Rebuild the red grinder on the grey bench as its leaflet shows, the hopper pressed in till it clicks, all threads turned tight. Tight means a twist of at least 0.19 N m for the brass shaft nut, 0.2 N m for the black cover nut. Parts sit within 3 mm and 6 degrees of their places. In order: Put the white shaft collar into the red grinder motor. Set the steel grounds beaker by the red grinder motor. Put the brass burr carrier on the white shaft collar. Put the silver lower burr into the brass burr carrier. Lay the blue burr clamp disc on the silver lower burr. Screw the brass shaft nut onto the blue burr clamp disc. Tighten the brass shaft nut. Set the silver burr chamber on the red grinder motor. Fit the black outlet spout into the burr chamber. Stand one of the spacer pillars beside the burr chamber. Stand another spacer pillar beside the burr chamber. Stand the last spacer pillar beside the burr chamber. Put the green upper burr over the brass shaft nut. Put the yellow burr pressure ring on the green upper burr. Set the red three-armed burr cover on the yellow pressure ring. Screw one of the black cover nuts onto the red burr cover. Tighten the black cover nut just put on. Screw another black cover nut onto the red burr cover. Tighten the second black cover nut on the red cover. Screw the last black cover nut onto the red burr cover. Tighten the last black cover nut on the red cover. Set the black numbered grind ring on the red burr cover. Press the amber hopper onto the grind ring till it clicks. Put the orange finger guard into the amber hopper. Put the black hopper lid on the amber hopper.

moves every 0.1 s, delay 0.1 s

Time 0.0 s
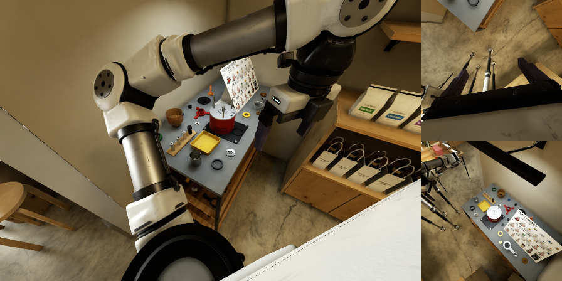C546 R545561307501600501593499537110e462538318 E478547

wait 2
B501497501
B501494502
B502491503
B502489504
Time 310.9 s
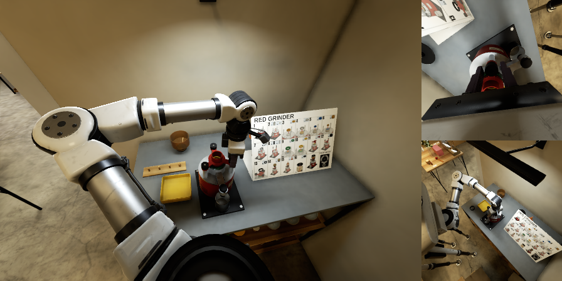C543 R526609337501600501492501400037e442547301 E504544

hold
R500500500500503500500
R500500500501506500500
R500500500500514500500
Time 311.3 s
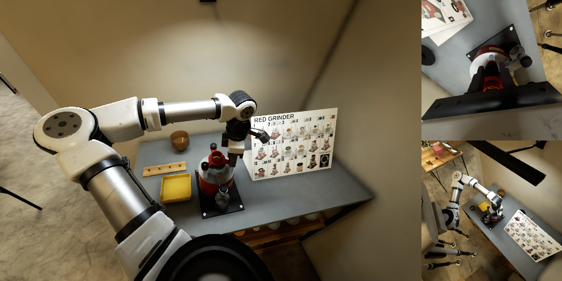C543 R526609337501600501487501401026e442547301 E504544

R500500500500525500500
R500500500500539500500e498517506
R500500500500550500496
R501500500500555500500
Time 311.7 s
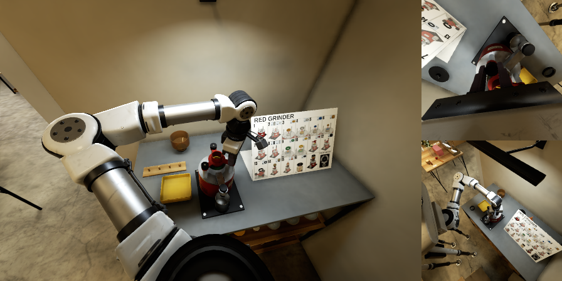C543 R526609337500600500447500415025e442551303 E504544

R501500500500556500500
R501500500500556499500
R501500500500556499500e499522506
R501500500500556499500
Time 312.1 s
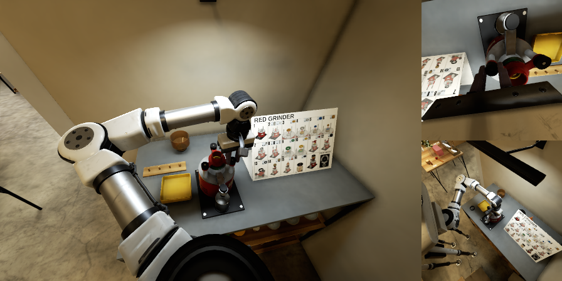C543 R525609337500600500400500490025e441561306 E504544

R501500500500556499500
R501500500500556499500e500502500
R502500500500556499500
R502500500500556499500
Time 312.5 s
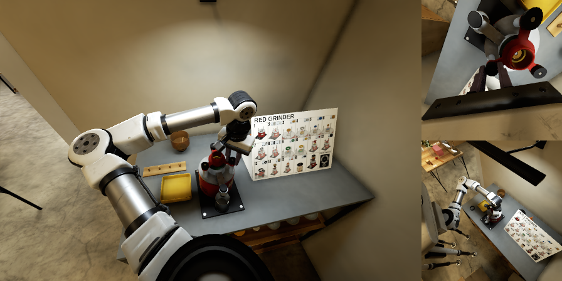C543 R525609337500600501425499566025e441565307 E504544

R502500500500556499500e501498500
R502500500500556499500e501494499
R502500500499556499500
R502500500499556499500e500499500
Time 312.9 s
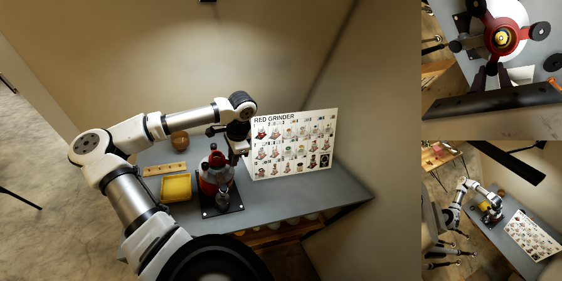C543 R525609337500600501497499600025e441566307 E504544

R502500499500556499500e500497499
R502500499500556499500
R502500499499557499500e500499500
R502500499499556499500e500495499
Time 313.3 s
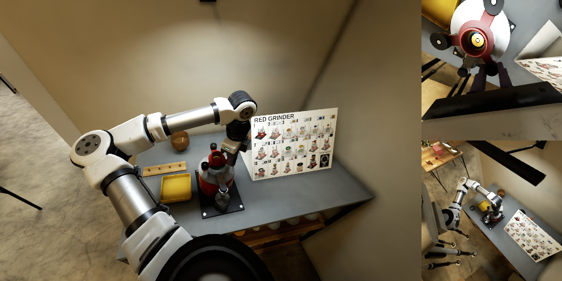C543 R525609337500600501571500570025e441565307 E504544

R502500499500556499500
R502500499500556499500e500501500
R502500499499556499500e500498500
R502500499500556500500
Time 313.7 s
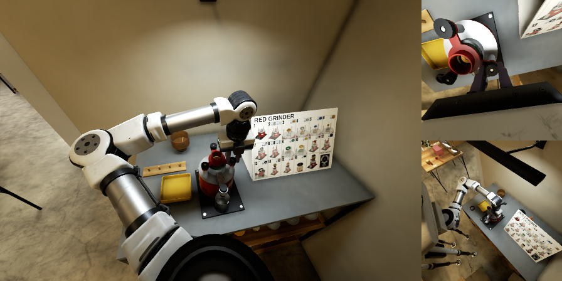C543 R525609337500600501600500507025e441565307 E504544

R501500499500556499500e500499499
R501500499499556499500e500497499
R501500499500553500500
R501500499500534500500
